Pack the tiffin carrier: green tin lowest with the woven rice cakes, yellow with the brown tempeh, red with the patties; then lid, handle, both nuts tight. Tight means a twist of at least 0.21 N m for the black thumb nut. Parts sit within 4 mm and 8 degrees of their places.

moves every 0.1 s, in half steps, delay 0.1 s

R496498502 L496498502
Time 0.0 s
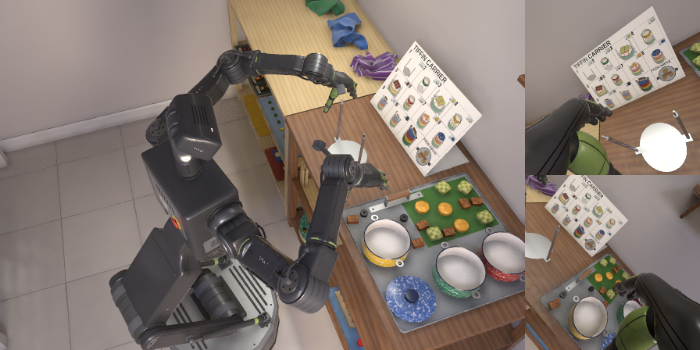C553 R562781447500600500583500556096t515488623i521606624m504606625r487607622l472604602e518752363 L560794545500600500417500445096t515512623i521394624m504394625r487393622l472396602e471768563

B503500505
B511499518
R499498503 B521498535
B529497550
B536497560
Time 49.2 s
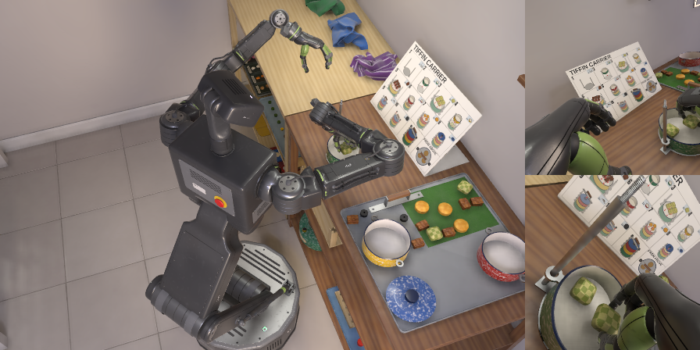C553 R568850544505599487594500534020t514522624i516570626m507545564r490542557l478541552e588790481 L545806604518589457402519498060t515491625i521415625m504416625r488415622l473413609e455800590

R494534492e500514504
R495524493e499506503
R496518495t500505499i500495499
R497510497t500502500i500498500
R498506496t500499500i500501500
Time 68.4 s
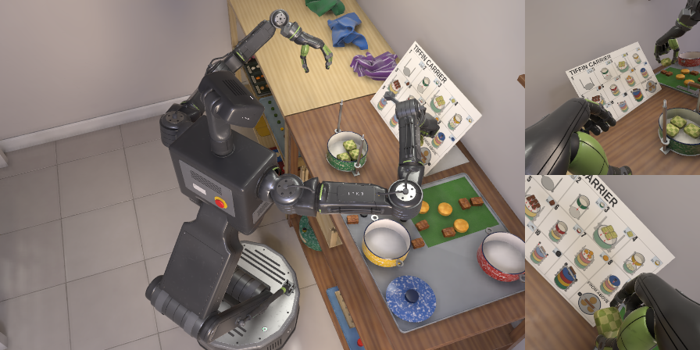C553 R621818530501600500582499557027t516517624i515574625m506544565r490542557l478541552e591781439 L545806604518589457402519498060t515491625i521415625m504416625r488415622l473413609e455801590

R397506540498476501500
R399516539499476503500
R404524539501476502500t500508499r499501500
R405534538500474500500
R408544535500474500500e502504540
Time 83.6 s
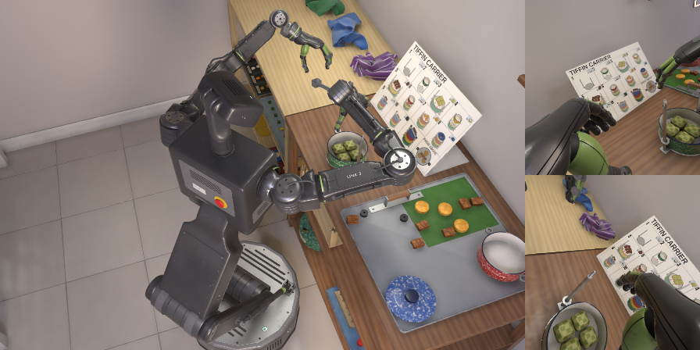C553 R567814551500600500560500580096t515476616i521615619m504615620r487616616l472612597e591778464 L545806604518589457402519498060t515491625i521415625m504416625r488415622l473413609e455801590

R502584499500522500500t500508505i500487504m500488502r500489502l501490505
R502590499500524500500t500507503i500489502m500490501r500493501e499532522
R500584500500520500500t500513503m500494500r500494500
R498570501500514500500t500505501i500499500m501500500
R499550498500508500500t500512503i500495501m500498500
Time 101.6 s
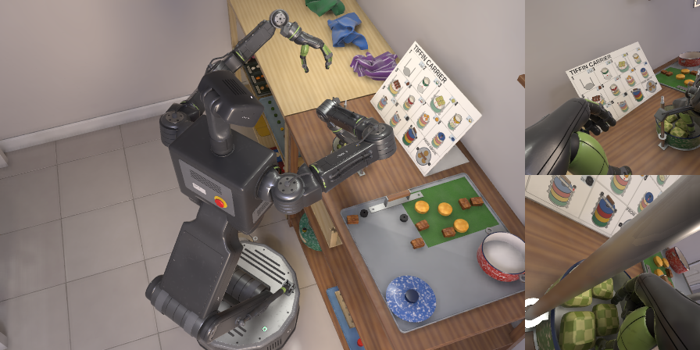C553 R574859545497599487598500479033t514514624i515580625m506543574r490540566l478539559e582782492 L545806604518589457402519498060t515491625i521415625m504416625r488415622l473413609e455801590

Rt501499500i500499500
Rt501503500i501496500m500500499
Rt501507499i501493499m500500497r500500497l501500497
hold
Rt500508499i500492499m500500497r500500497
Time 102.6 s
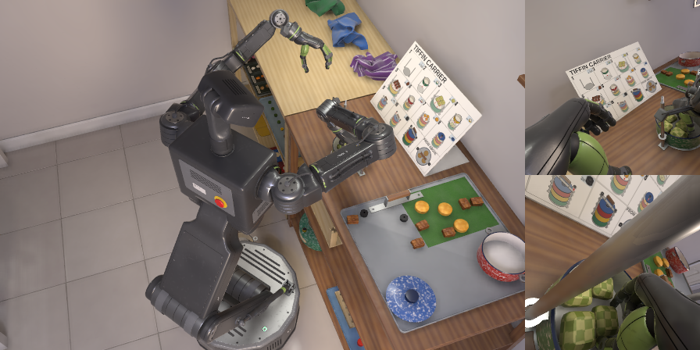C553 R574859545497599487598500479028t515517624i515575625m506544568r490540561l479539555e582782492 L545806604518589457402519498060t515491625i521415625m504416625r488415622l473413609e455801590

R491494489i501493499m500501498l500501498
R489496485
R490498487i501492499m500501498r500501499l500501499
R492500491t500505499i501494499m500500499
R493502494t500502500i500498500m500499500
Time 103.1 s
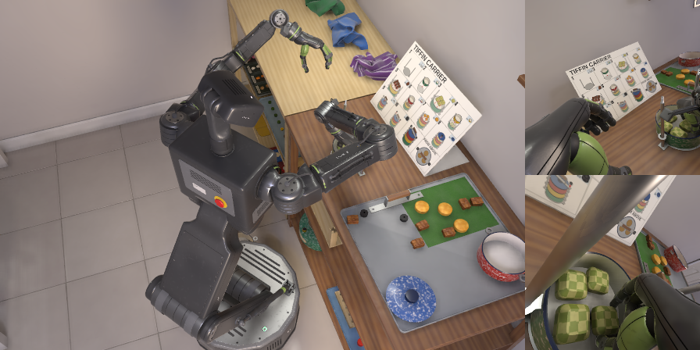C553 R572858542497599487598500479027t515518624i515574625m506545565r490541558l479541552e583782491 L545806604518589457402519498060t515491625i521415625m504416625r488415622l473413609e455801590

Rt500499500i500502500r500499501l500499501
Rt500497500i500504500m500500501
R499498498t500495500i500506500
Rt500494500i500507500m500500504r500500502l500500502
Rt500496500i500505500m500500506r500500502l500500503
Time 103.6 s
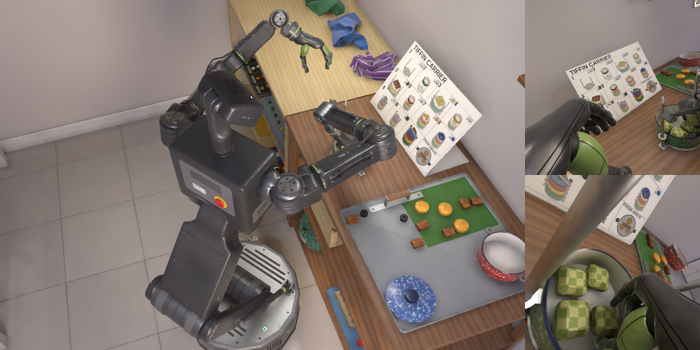C553 R572859542497599487598500479031t515515624i515578625m506544565r490540559l478540553e583782491 L545806604518589457402519498060t515491625i521415625m504416625r488415622l473413609e455801590

Rt500506500i500495500m500499508r500500507l501499506
Ri500495500
Ri500495500m500500503
Rt500499500i500499500
Rt500503500i500495500m500500499r500500499
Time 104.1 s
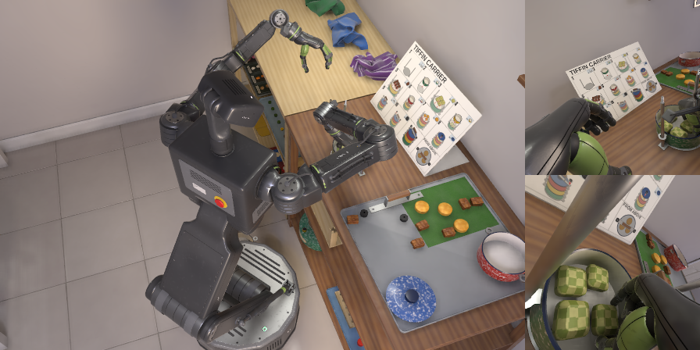C553 R572859542497599487598500479029t515517624i515578625m506543574r490540566l479539559e583782491 L545806604518589457402519498060t515491625i521415625m504416625r488415622l473413609e455801590

Rt501506499i501492499m500500497r500500497l500500497
hold
Rt501508499i501492499m500500497r500500497
Rt500507499m500500497r500500497l500500498
Rm500500497l501501498
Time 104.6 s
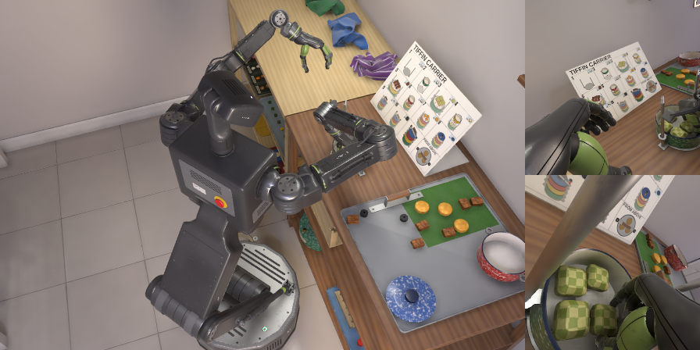C553 R572859542497599487598500479026t516518624i515574625m506543570r491540562l479539556e583782491 L545806604518589457402519498060t515491625i521415625m504416625r488415622l473413609e455801590

Rm500500497r499500497l501501498
Rm500500497l500501498
R499496498500496500500
R500494496500494500500t499507500m500501498r500501498l500501498
R502496495500488500500
R503498497500484500500
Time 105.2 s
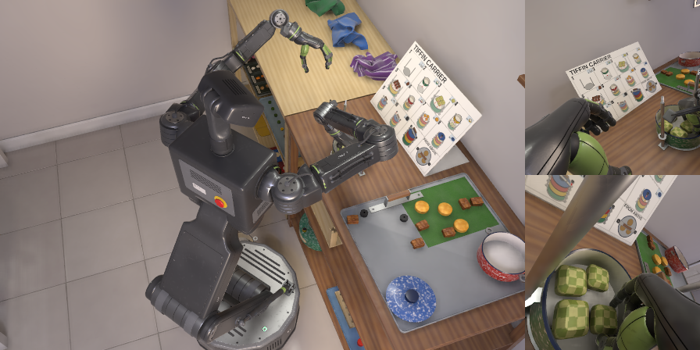C553 R572858541497599487598500481025t515519624i515574625m506544566r490540559l478541553e583782490 L545806604518589457402519498060t515491625i521415625m504416625r488415622l473413609e455801590

R501498497500486500500t500507499i500493499m500500499r500501499
R499498498500488500500t500505499i500494499
Rt500502500i500498500
Rt500499500i501501500m500500501r500499500
Rt500497500i501503500
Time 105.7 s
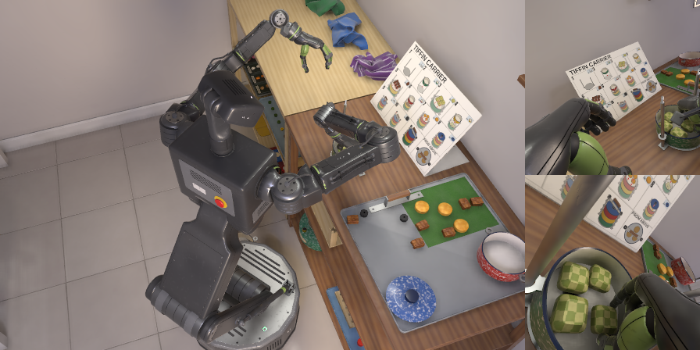C553 R572859541499599486600500492025t515520624i515574625m506544565r490542557l479541552e584781488 L545806604518589457402519498060t515491625i521415625m504416625r488415622l473413609e455801590

Rt500495500i500505500
Rt501493500i500507500m500499504r500500502l500498502
R499500498t500495500m500499505r500501505l501498503
Rt500497500i500503500m500500506r500499506l500499505
R499488498m500500505r500499504l500500504
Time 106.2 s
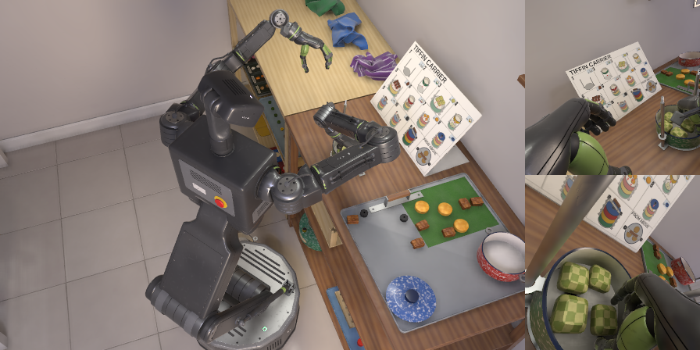C553 R572859541499599486600500492035t515513624i515581625m506543569r490541560l479540554e584781488 L545806604518589457402519498060t515491625i521415625m504416625r488415622l473413609e455801590

R498472501r500499503l500500503e500484496
R499452503m500500502r500500502e498470494
R498438505t500498500i499502500l500500502e497464493
R497442508503490501500t500497500i499503500r500500501
R495460509507476501500i500503500r500500501
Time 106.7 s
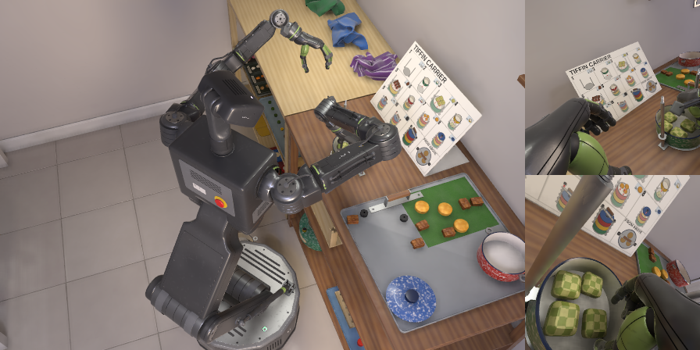C553 R573850542499599487600500492037t515511624i515583625m506544574r490540565l479539559e584776487 L545806604518589457402519498060t515491625i521415625m504416625r488415622l473413609e455801590

R495478509509468501500
R496490511511466500500
R494494511511464500500
R493494509512464502500
R493494509512464502500e510496467
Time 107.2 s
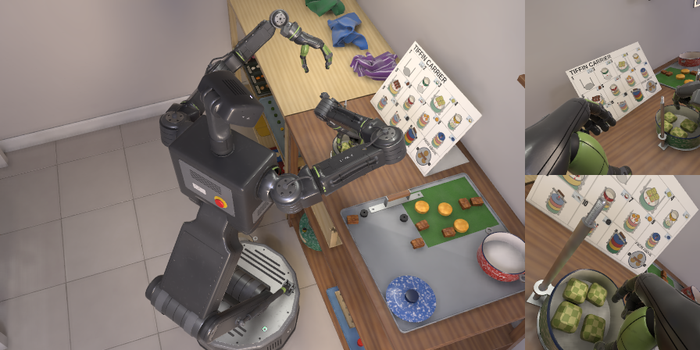C553 R572844545501600494598500520041t515509624i515585625m506544574r490540566l478539560e586773480 L545806604518589457402519498060t515491625i521415625m504416625r488415622l473413609e455801590

R493494509512464502500
R493496509511464500500
R495498509511464500500
R496500511512464502500
R496500511512466502500
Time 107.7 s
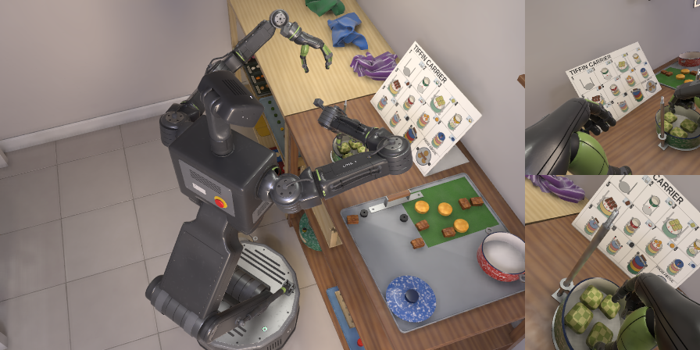C553 R570843548501600504585497552041t515509624i515585625m506544574r490540566l478539560e589774470 L545806604518589457402519498060t515491625i521415625m504416625r488415622l473413609e455801590

R493502509512466502500
R493504509512464502500
R494504511511464500500e507512466
R494502511511464500500e504508470
R494500511512466502500e504510470
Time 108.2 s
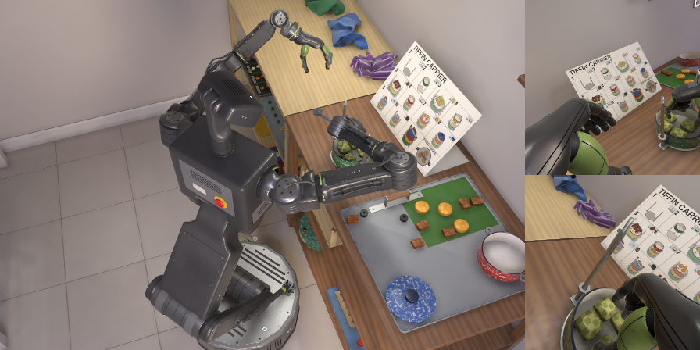C553 R569844552497599514564491577041t515509624i515585625m506544574r490540566l478539560e591778460 L545806604518589457402519498060t515491625i521415625m504416625r488415622l473413609e455801590

R495500509510470502500e502508475
R496500506507476501500
R497500503506484499500
hold
hold
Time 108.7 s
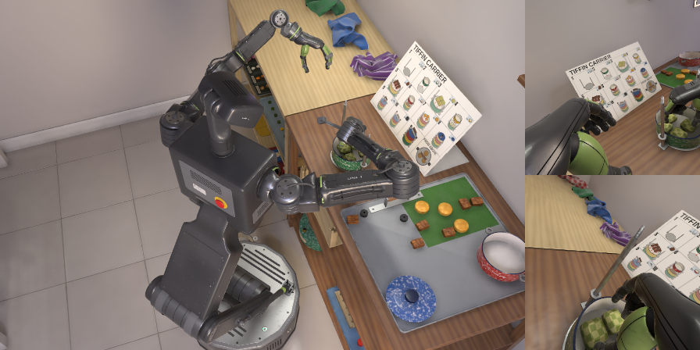C553 R568845554492598520543485589041t515509624i515585625m506544574r490540566l478539560e592780455 L545806604518589457402519498060t515491625i521415625m504416625r488415622l473413609e455801590

hold
R497500499497498503500t501499500
R497504499494496507500
R497518499492496508500t500499500
R496532500492498506500
